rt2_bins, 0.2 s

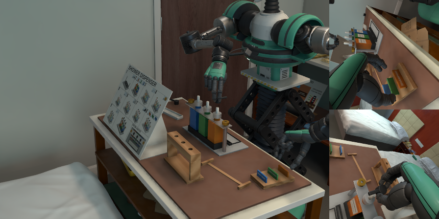R 449 224 1042, 12 13 -99, 71 69 17, 17, tips 16 31 124, 24 63 125, 6 63 125, -10 43 56, -22 42 51. L 366 522 898, 56 -5 -83, 9 100 0, 63, tips 15 -8 124, 24 -86 125, 7 -86 125, -10 -40 66, -21 -39 59. Base. Camera 1292 1424 1627, -42 -82 -40, -89 46 -1

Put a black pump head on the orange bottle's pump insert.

0 128 128 128 128 128 128 250 128 128 128 128 128 128 128 128 128 128 128 128 128 128 128 128 128 128 128 128 128 86 128 128 128 128 128 128 128 128 128 128 128 128 128 128 128 128 128 128
